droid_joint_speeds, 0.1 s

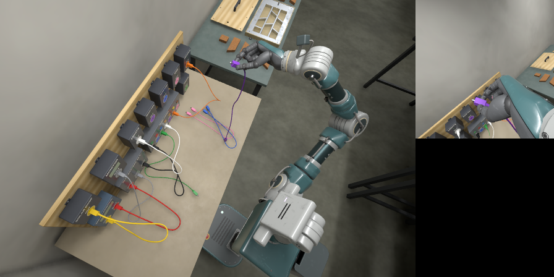R joints 20 115 28 99 -69 65 -94, 442 -321 703, 58 64 -51, 75 -66 1, 1, tips 17 35 124, 18 58 125, 7 45 63, -10 44 56, -22 42 51. Torso joints 778. Base. Camera 277 153 1211, 17 -37 -91, -81 -58 9

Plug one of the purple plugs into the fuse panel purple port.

[-0.03, -0.18, -0.03, 0.51, 0.05, -0.19, 0.07, 1.00, 0.000, 0.032, -0.021, 0.004, -0.031, -0.020, 0.000, 0.000, 0.000, 0.000, 0.000, 0.000, 0.000, 0.000, 0.000, 0.000, 0.000, 0.000, 0.00]
